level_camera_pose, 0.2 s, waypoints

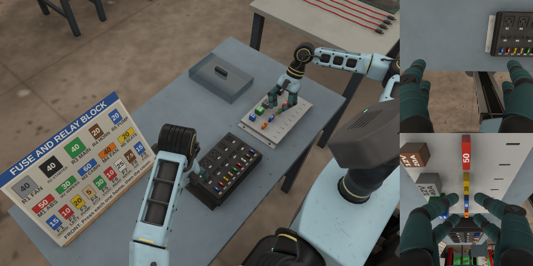R 282 953 791, -30 89 -35, 75 0 -66, 21, tips 18 -18 131, 19 19 131, -19 18 131, -19 -18 131. L -55 772 367, 0 100 0, 66 0 75, 112, tips 19 66 131, 19 -66 131, -19 -66 131, -19 66 131. Base. Camera 1026, -1 82 58, 100 2 0
R571738448470589465575500434021t500500500i500500500m500500500r500500500 L486693342500600500566500575112t500500500i500500500m500500500r500500500 B500500500

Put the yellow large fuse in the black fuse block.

R571743448470589466575500434021t500500499
